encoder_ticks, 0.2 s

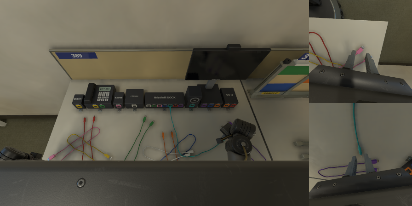R joints -12 4 11 106 18 -88 27, 339 -397 54, 10 -13 -99, 81 59 0, 22. L joints -2 -6 67 107 -5 -101 -73, 195 530 76, 0 0 -100, 17 98 0, 30. Torso joints 900. Base. Head 0 60. Camera 117 0 829, 50 0 -87, 0 -100 0
1911,2093,2173,3258,2253,1042,2350,22,2027,1977,2811,3271,1995,898,1221,30,900,0,0,2048,2048,2730

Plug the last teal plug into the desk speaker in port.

1874,2166,2050,3252,2305,1122,2450,22,2027,1975,2812,3274,1995,898,1220,30,900,0,0,2048,2048,2729
